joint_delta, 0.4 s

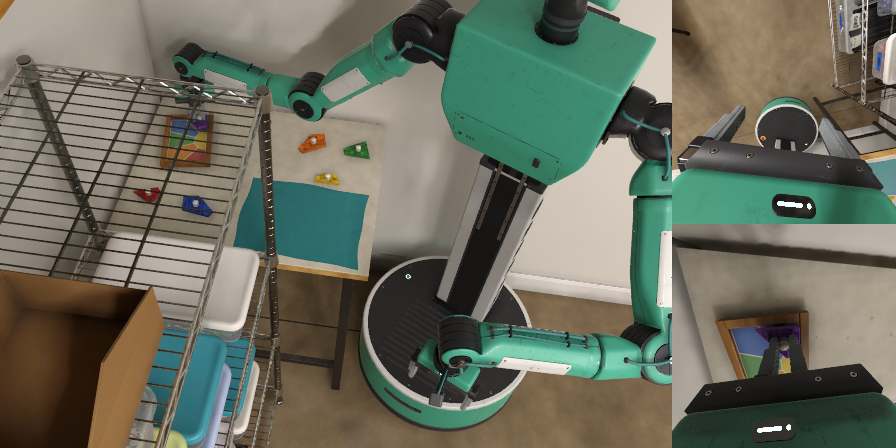R joints 5 37 79 51 2 -89 57, 160 -875 43, 0 0 -100, -67 75 0, 15. L joints 45 29 -61 99 52 -98 58, 542 124 166, 0 0 -100, 0 -100 0, 110. Torso joints 825. Base. Camera 1135 204 1416, -52 -31 -80, -57 82 5

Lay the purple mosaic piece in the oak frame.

R499501499489501510495485 B500500500
